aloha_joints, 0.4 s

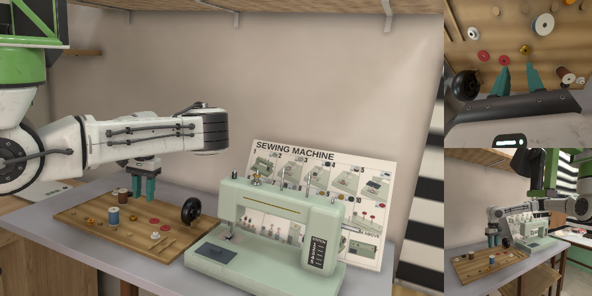R joints 21 90 -100 109 87 -80 72, 799 224 88, 0 0 -100, -28 96 0, 35. Torso joints 416. Base. Camera 126 -556 540, 78 57 -27, 60 -79 6
[0.362, 1.575, -1.753, 1.907, 1.514, -1.398, 1.265, 0.38, 0.416, 0.000, 0.000, 0.000]

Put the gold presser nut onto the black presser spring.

[0.299, 1.526, -1.769, 1.804, 1.483, -1.390, 1.404, 0.38, 0.416, 0.000, 0.000, 0.000]
